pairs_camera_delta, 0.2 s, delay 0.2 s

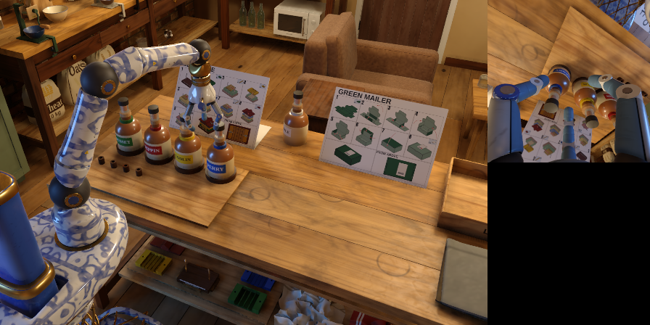R -132 -130 1534, 1 81 59, -90 -25 36, 69, tips 0 -43 147, 37 21 146, -37 21 147. Base. Camera 1118, 0 -80 -60

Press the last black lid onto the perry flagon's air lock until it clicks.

position x=-7 y=+8 z=-14 rotation rx=-0.5 ry=-0.2 rz=+0.3 grip=-1 thumb thumb_x=+0 thumb_y=+1 thumb_z=+0 index index_x=+1 index_y=+0 index_z=+0 middle middle_x=+0 middle_y=+0 middle_z=+0 | base forward=+0 left=+0 turn_left=+0.0
